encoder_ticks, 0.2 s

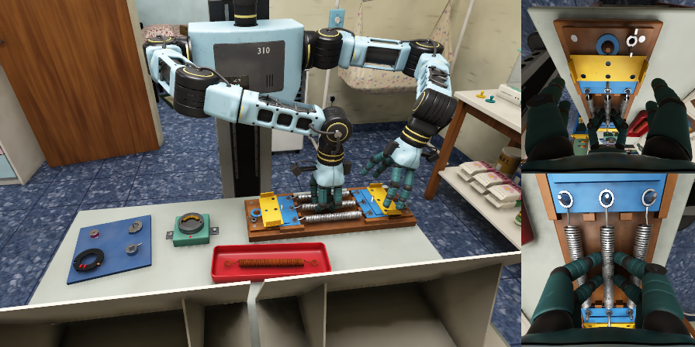R joints 89 -12 -103 66 94 -78 -98, 426 133 21, 0 0 -100, -100 7 0, 12, tips 18 -14 130, 19 14 131, -19 14 131, -19 -14 131. L joints 79 74 -85 108 102 -76 -153, 436 279 61, -2 -33 -94, 100 -7 0, 112, tips 19 66 131, 19 -66 131, -19 -66 131, -19 66 131. Torso joints 648. Base. Camera 997 -133 535, -81 15 -56, 19 98 -1
3062,1912,873,2799,3123,1164,930,12,18,-14,130,19,14,131,-19,14,131,-19,-14,131,2945,2894,1077,3272,3212,1183,304,112,19,66,131,19,-66,131,-19,-66,131,-19,66,131,648,0,0,2048

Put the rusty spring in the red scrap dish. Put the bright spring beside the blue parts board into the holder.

3060,1914,871,2803,3120,1167,932,0,18,0,124,19,-9,119,-19,-9,119,-19,10,119,2943,2892,1077,3268,3212,1186,301,112,19,67,131,19,-66,131,-19,-66,131,-19,66,131,648,0,0,2048
